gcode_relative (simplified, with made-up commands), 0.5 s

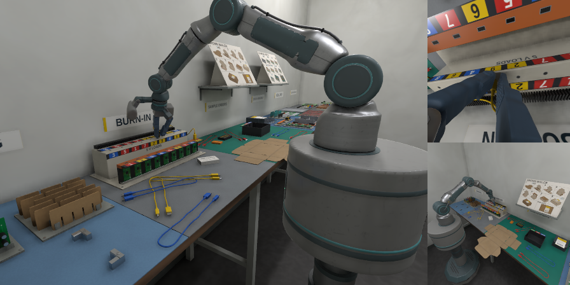R 776 -6 927, 30 -14 -94, 50 86 3, 9. Base. Camera -16 713 1177, 54 -80 -27, -83 -56 0

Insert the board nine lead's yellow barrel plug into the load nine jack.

G91 G1 X1.1 Y0.1 Z10.2 A0.7 B0.9 C0.1 S19.9
